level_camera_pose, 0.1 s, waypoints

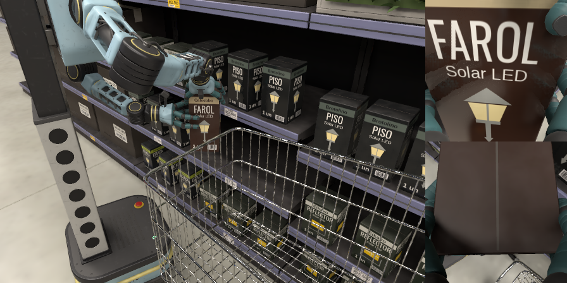R -43 461 1063, 4 77 64, 100 0 -7, 112, tips 19 -64 131, 19 67 130, -19 67 130, -19 -65 130. L -80 543 1090, 100 9 4, 4 0 -100, 112, tips 18 62 131, 19 -80 123, -19 -76 124, -19 61 132. Camera 906, -2 52 85, 100 3 0
R489615516504577564600500493112t500500500i500500500m500500500r500500500 L480636523600509504504500400112t500500500i500500500m500500500r500500500

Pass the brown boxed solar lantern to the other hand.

R489615516505577564600500492100t500515504i500472506m500475506r500522505 L480635523600508504504500400112t500496501i500501501m500532509r499477505
